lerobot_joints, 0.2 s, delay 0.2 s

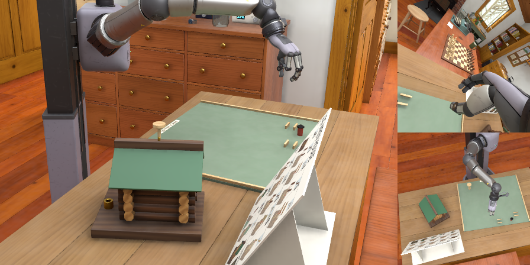R joints 135 45 35 68 -89 -69 67, 596 -410 252, 0 0 -100, 59 -80 0, 32, tips 13 17 105, 20 61 105, 5 62 105, -8 34 55. Torso joints 731. Base. Camera 265 -1771 643, 6 92 -38, 100 -6 2
{"j1.pos": 135.1, "j2.pos": 45.4, "j3.pos": 35.3, "j4.pos": 67.8, "j5.pos": -89.0, "j6.pos": -68.7, "j7.pos": 67.4, "grip.pos": 39, "thumb_x.pos": 12.7, "thumb_y.pos": 17.2, "thumb_z.pos": 104.6, "index_x.pos": 20.0, "index_y.pos": 61.2, "index_z.pos": 105.3, "middle_x.pos": 5.3, "middle_y.pos": 61.8, "middle_z.pos": 105.3, "ring_x.pos": -8.4, "ring_y.pos": 33.9, "ring_z.pos": 55.5, "t1.pos": 731.4, "forward.pos": 0.0, "left.pos": 0.0, "turn_left.pos": 0.0}

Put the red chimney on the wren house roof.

{"j1.pos": 131.9, "j2.pos": 40.7, "j3.pos": 37.4, "j4.pos": 64.8, "j5.pos": -86.4, "j6.pos": -67.4, "j7.pos": 65.8, "grip.pos": 39, "thumb_x.pos": 12.8, "thumb_y.pos": 17.1, "thumb_z.pos": 104.6, "index_x.pos": 20.0, "index_y.pos": 61.6, "index_z.pos": 105.3, "middle_x.pos": 5.3, "middle_y.pos": 61.9, "middle_z.pos": 105.3, "ring_x.pos": -8.4, "ring_y.pos": 34.0, "ring_z.pos": 55.0, "t1.pos": 731.4, "forward.pos": 0.1, "left.pos": 0.0, "turn_left.pos": 0.0}
